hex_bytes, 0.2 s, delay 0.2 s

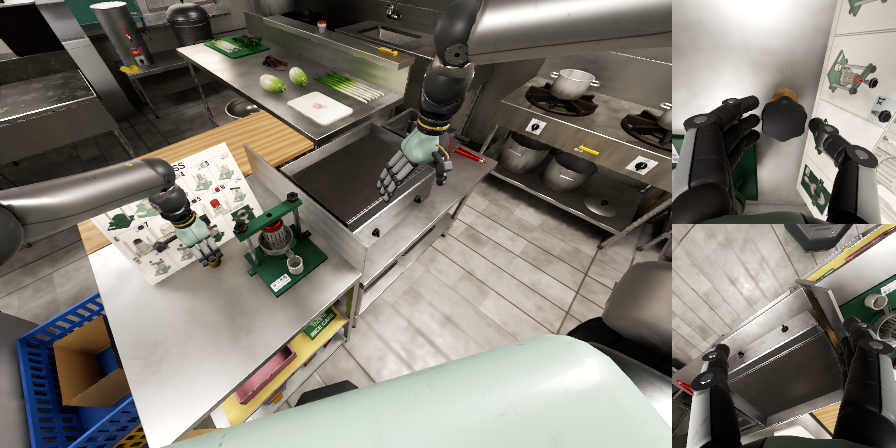R 184 394 439, 0 100 0, -97 0 -24, 126, tips 0 -75 145, 23 74 147, 0 74 147, -23 74 147. L -411 655 421, 0 100 -1, -68 0 74, 57, tips 0 39 145, 23 -36 146, 0 -36 147, -23 -37 147. Base. Camera 727, 0 78 63, 100 0 0

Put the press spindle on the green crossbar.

8047FF7FE800800800000800800800800800800800800800800800800800800800800800800BA68007CA7DC8007D17F58007D97EA8007D27F4800800800
